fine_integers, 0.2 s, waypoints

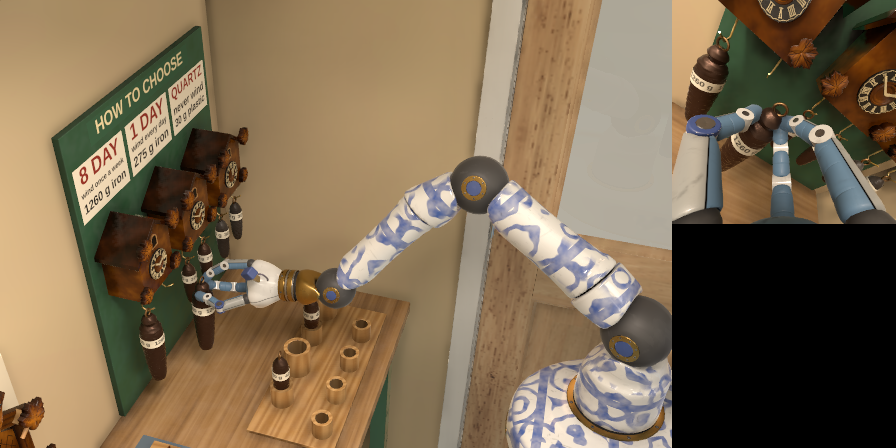R 818 -12 235, 99 8 -12, 10 -98 15, 14, tips 0 -36 146, 3 0 146, -6 -2 147. Base. Camera 257 977 1161, 24 -78 -58, -95 -30 0
81835,-1208,23501,22963,2728,20509,1432,0,-3573,14593,328,-43,14624,-626,-150,14686,0,0,0

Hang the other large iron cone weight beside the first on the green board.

83461,1404,23358,23055,2801,20567,3169,0,-1227,13768,-2573,-1504,12062,2564,-1470,12074,14,-7,-1
